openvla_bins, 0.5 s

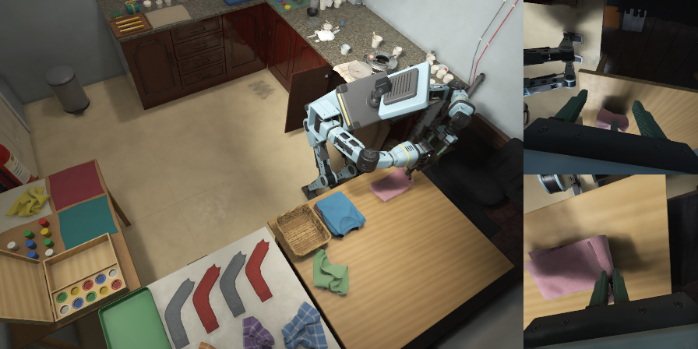R 814 -10 1866, -2 55 83, 89 -36 27, 9. L 966 -150 1892, -33 65 69, 44 75 -50, 79. Base. Camera 2361, 3 -56 -83

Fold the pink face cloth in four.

107 130 109 128 129 129 10 128 128 128 128 128 128 184 128 128 128
